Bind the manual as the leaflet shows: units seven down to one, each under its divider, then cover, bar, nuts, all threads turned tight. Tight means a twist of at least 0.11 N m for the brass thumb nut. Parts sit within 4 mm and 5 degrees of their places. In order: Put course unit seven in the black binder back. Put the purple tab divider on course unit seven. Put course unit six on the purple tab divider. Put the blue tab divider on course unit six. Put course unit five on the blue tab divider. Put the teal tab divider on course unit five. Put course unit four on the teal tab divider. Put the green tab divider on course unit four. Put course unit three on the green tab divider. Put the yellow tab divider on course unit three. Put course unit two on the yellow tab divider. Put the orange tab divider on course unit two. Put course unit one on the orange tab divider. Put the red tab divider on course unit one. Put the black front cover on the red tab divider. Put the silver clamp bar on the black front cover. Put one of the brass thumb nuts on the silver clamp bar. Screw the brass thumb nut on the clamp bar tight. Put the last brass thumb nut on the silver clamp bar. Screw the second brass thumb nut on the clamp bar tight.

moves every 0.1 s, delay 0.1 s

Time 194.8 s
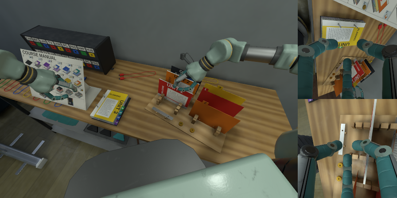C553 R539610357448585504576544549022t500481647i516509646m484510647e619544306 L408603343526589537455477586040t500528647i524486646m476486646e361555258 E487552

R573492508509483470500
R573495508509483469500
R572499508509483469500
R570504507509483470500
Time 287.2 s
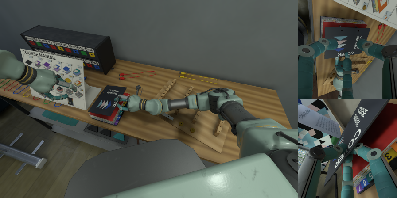C553 R454638354407519531519598494000t500491646i505504645m495504646e572597321 L408603343526589537455477586040t500528647i524486646m476486646e361555258 E487552

R501504500
R501502500
hold
R499500499
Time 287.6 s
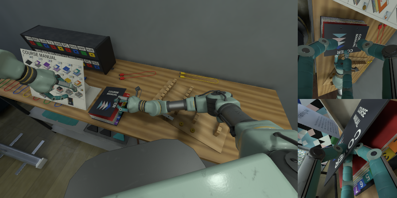C553 R454640354407520531519598494000t500491646i505504645m495504646e571599320 L408603343526589537455477586040t500528647i524486646m476486646e361555258 E487552

R499499498500500500500
R499499497
R500499496
R501498496
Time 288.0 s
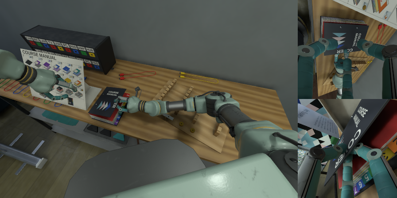C553 R453641354407520531519598494000t500491646i505504645m495504646e570600320 L408603343526589537455477586040t500528647i524486646m476486646e361555258 E487552

R502499497
R503499498
R502500499
R501500500
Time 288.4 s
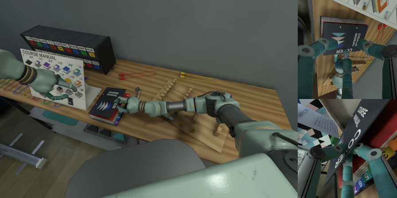C553 R453642354407520531519598494000t500491646i505504645m495504646e571600319 L408603343526589537455477586040t500528647i524486646m476486646e361555258 E487552

hold
hold
hold
hold
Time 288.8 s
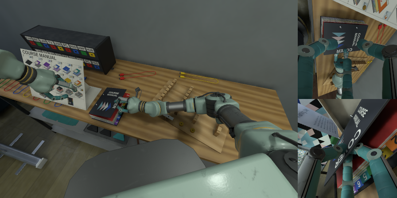C553 R453642354407520531519598494000t500491646i505504645m495504646e570601319 L408603343526589537455477586040t500528647i524486646m476486646e361555258 E487552

R500499498
R500500498
hold
R501499498
hold
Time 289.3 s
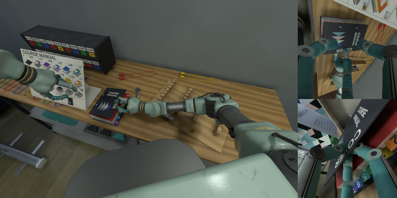C553 R453643354407520531519598494000t500491646i505504645m495504646e570601319 L408603343526589537455477586040t500528647i524486646m476486646e361555258 E487552

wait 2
Rt500516490i481488485m519488485
R502498498t500501500i499500500m501500500
Rt500499500i501501500m499501500
R503497497t500498500i502501500m498501500
